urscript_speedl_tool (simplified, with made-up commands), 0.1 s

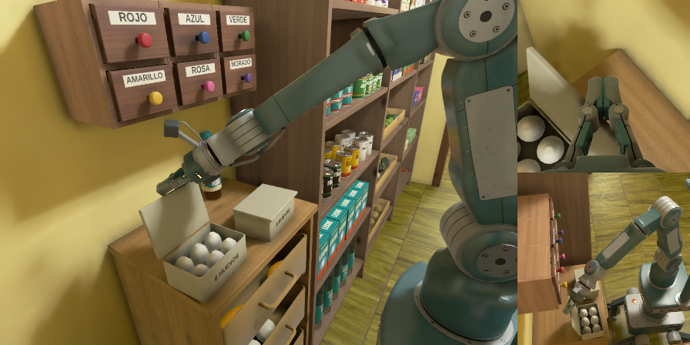R -197 261 506, -86 51 -6, -23 -28 93, 0. Camera 429, -2 42 91, 100 4 0

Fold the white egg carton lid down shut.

speedl(in_tool([-0.034, -0.106, -0.116, 0.08, -0.10, 0.24]), a=5)
rq_move(255)
